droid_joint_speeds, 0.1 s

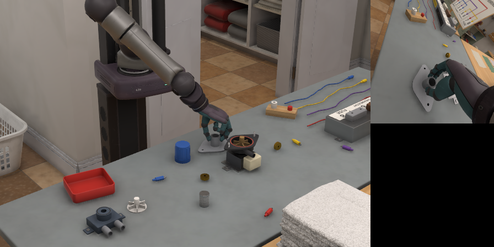R joints 44 53 56 112 -13 23 -66, 473 108 38, 0 0 -100, 30 95 0, 25, tips 15 26 124, 24 66 125, 7 66 125, -10 42 57, -22 42 51. Torso joints 729. Base. Camera 2046 -820 1014, -79 41 -45, 46 89 0

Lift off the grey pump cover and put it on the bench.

[0.00, 0.00, 0.00, 0.00, 0.00, 0.00, 0.00, 0.89, 0.000, 0.000, 0.000, 0.000, 0.000, 0.000, 0.000, 0.000, 0.000, 0.000, 0.000, 0.000, 0.000, 0.000, 0.000, 0.000, 0.000, 0.000, 0.00]
